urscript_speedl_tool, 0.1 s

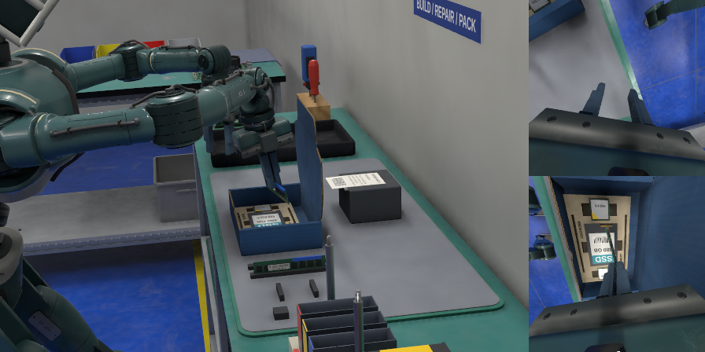R -14 565 1698, 17 98 4, 93 -18 33, 3. L -137 567 1966, -2 100 1, -88 -2 48, 42. Base. Camera 684, -2 31 95, 100 6 0

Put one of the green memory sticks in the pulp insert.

speedl(in_tool([0.036, 0.070, 0.048, -0.07, -0.12, 0.60]), a=5) # right
rq_move(248) # right
speedl(in_tool([0.000, 0.000, 0.000, 0.00, 0.00, 0.00]), a=5) # left
rq_move(158) # left
set_base([0.000, 0.000, 0.00])
